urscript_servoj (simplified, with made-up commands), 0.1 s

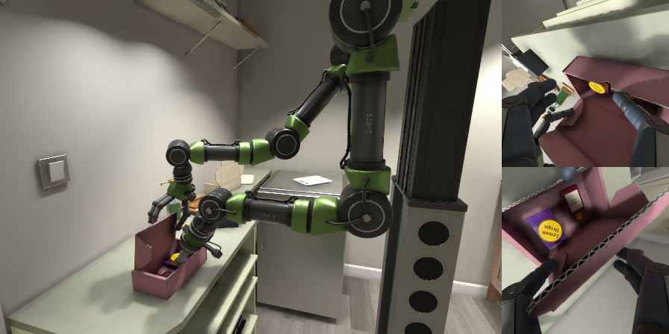R joints -29 34 59 -8 -99 -34, 628 98 154, 28 43 -86, 38 77 51, 85, tips 0 -52 145, 12 50 147, -12 50 147. L joints 0 -11 102 -2 -57 -93, 508 138 104, 41 -62 -67, 39 78 -49, 83, tips 0 50 145, 12 -50 147, -12 -50 146. Torso joints 801. Base. Camera 106 833 540, 29 -93 -23, -95 -30 0
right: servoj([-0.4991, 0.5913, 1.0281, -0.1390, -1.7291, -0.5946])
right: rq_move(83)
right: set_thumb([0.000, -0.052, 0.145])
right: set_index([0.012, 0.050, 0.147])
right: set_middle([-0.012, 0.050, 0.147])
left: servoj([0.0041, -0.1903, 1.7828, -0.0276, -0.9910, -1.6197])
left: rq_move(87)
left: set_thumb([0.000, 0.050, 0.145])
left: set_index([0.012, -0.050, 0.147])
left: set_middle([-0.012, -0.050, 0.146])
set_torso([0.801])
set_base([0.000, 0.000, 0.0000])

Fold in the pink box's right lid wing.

right: servoj([-0.4988, 0.5997, 1.0169, -0.1388, -1.7225, -0.5996])
right: rq_move(121)
right: set_thumb([0.000, -0.046, 0.145])
right: set_index([0.012, 0.045, 0.147])
right: set_middle([-0.012, 0.045, 0.147])
left: servoj([0.0179, -0.1764, 1.7397, 0.0085, -1.0008, -1.6398])
left: rq_move(43)
left: set_thumb([0.000, 0.072, 0.141])
set_torso([0.800])
set_base([0.000, 0.000, 0.0003])
